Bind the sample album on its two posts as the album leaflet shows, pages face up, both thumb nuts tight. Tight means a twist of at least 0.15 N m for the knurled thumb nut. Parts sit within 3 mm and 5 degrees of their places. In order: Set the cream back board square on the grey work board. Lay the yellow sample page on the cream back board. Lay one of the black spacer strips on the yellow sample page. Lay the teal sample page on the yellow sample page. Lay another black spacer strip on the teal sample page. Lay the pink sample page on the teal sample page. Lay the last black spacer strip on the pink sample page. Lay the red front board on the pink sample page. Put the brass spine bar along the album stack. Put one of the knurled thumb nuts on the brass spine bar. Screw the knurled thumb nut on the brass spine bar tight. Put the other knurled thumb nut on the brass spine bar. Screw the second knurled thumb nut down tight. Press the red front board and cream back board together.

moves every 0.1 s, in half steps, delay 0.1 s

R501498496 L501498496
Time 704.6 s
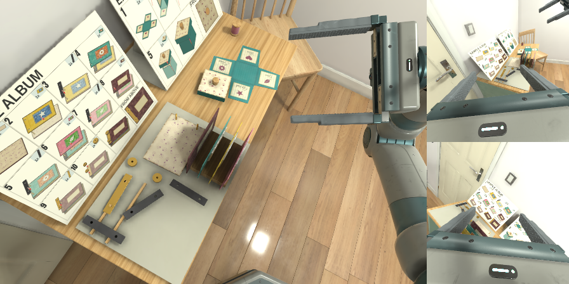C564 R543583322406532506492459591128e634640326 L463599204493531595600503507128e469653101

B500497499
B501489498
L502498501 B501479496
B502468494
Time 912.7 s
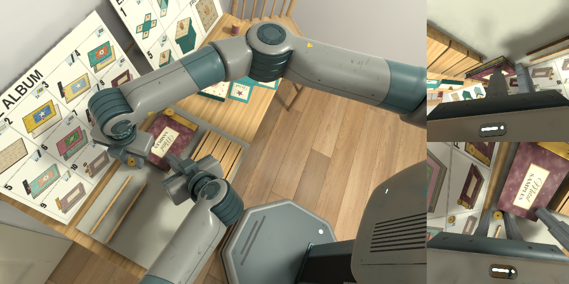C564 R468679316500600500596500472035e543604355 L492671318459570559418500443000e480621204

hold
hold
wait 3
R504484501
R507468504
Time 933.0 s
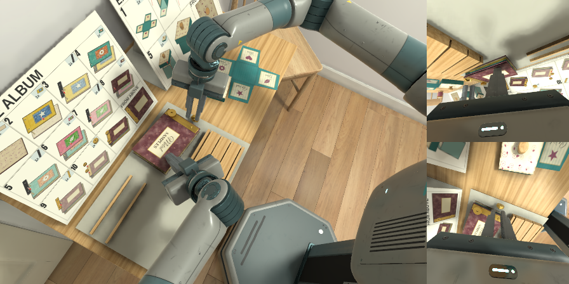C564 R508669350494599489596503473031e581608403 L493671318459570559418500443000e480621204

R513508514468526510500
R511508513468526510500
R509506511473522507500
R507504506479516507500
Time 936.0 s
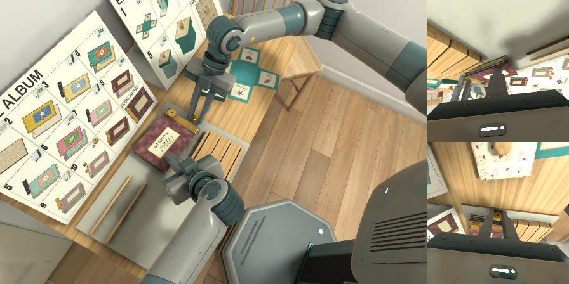C564 R510678353481592465588500452023e600622411 L493671318459570559418500443000e480621204

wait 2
R502488499
R504476499
R511462497498496506500
R524460496495492511500
R539470494491486518500
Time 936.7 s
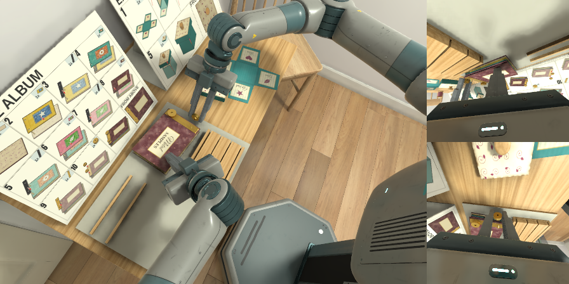C564 R510675353481592465588500453024e600621411 L493671318459570559418500443000e480621204

R551484496487482525500
R562496495486480529500
R566500494485480531500
R566502494485480531500
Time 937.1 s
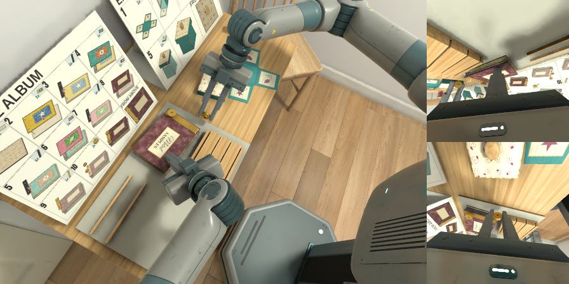C564 R518672352473586457592510461024e614623416 L493671318459570559418500443000e480621204

R566502494487480532500
R564502493489480532500
R566502494489482532500
R562500493489482532500
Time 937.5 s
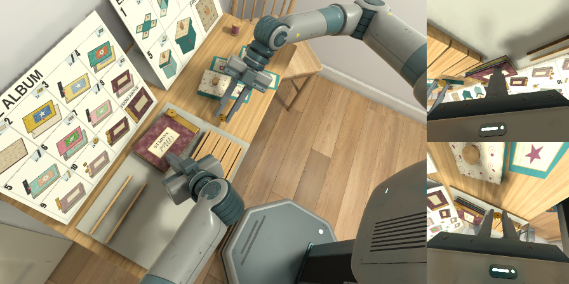C564 R530672351463576446592526472024e634626419 L493671318459570559418500443000e480621204

R560500494489484532500
R547500495492486529500
R534500497495488526500
R518498497507482527500
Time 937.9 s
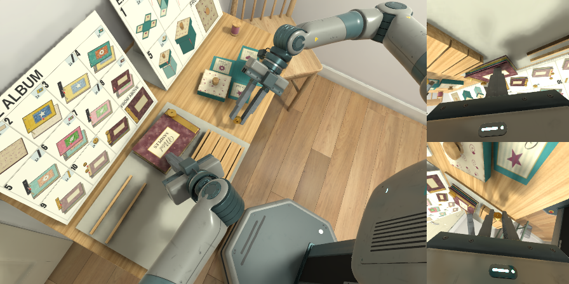C564 R541673351455564438588542479024e652627418 L493671318459570559418500443000e480621204

R507498498518472532500
R501498496534456547500
R501498498545444561500
R501498498553436569500
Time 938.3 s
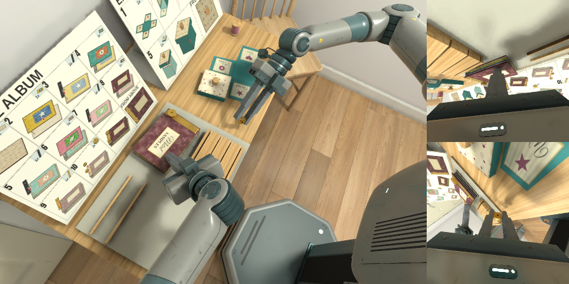C564 R543673351452560436580560498024e656627418 L493671318459570559418500443000e480621204

R501498498555432572500
R501500498556430574500
R501498498556430574500
R501500498554432573500
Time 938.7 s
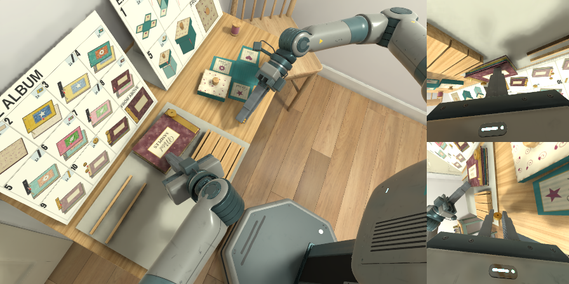C564 R543673351452560436538580547024e656630417 L493671318459570559418500443000e480621204

R501498498554432573500e499508498
R501498498554432573500 L501500498
R501498498556430574500
R501498498556430574500
